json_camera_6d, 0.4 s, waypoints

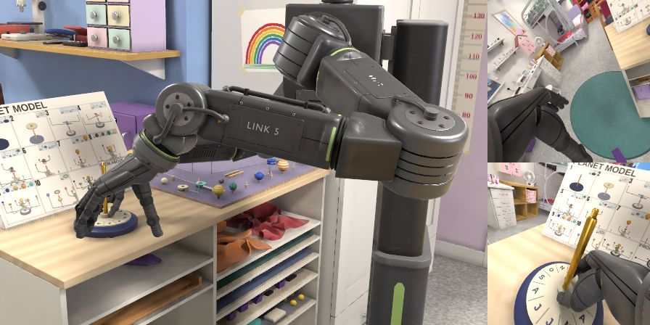R -328 116 1357, -27 96 -10, -83 -17 54, 11, tips 12 22 104, 13 55 105, 5 38 53, -9 36 47, -18 35 43. L -170 92 799, -2 96 27, 100 4 -7, 81, tips 13 10 103, 18 -89 104, 3 -90 105, -11 -90 102, -24 -88 86. Base. Camera 525, 2 -96 -27
{"right": {"position": [-0.328, 0.116, 1.357], "rotation": [-0.498, -0.229, -0.836, -0.825, -0.170, 0.538], "gripper": 0.011, "thumb": [0.012, 0.022, 0.104], "index": [0.013, 0.055, 0.105], "middle": [0.005, 0.038, 0.053], "ring": [-0.009, 0.036, 0.047], "little": [-0.018, 0.035, 0.043]}, "left": {"position": [-0.170, 0.092, 0.799], "rotation": [0.077, -0.268, 0.960, 0.997, 0.043, -0.068], "gripper": 0.081, "thumb": [0.013, 0.010, 0.103], "index": [0.018, -0.089, 0.104], "middle": [0.003, -0.090, 0.105], "ring": [-0.011, -0.090, 0.102], "little": [-0.024, -0.088, 0.086]}, "base": [0.000, 0.000, 0.000]}

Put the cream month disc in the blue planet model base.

{"right": {"position": [-0.328, 0.117, 1.358], "rotation": [-0.500, -0.229, -0.835, -0.823, -0.175, 0.540], "gripper": 0.008, "thumb": [0.012, 0.023, 0.104], "index": [0.013, 0.054, 0.105], "middle": [0.005, 0.038, 0.053], "ring": [-0.009, 0.036, 0.047], "little": [-0.018, 0.036, 0.043]}, "left": {"position": [-0.171, 0.092, 0.799], "rotation": [0.077, -0.267, 0.961, 0.997, 0.044, -0.068], "gripper": 0.081, "thumb": [0.013, 0.010, 0.103], "index": [0.018, -0.089, 0.104], "middle": [0.003, -0.090, 0.105], "ring": [-0.011, -0.090, 0.102], "little": [-0.024, -0.088, 0.086]}, "base": [0.000, 0.000, 0.000]}
